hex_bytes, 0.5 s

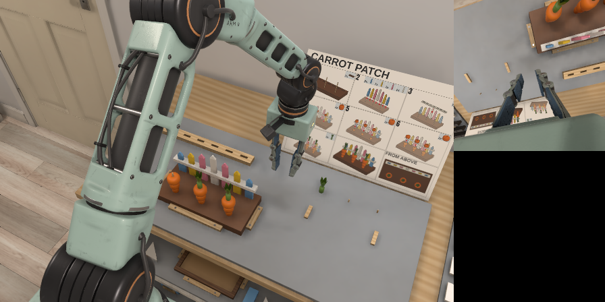R 119 767 660, -2 100 -1, -88 -1 47, 33. Base. Camera 912, -2 73 68, 100 3 0

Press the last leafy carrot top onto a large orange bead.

53C41A9D68227F8818C25800800800
